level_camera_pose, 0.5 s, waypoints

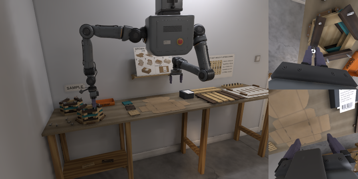R 395 390 1561, 0 100 0, 99 0 15, 94. L -350 477 1242, 0 100 0, -32 0 95, 15. Base. Camera 620, -1 28 96, 100 5 0
R599598640500600500599500515094 L412619561500600500468500595015 B500500500

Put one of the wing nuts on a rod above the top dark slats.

L412621561500600500526500596007
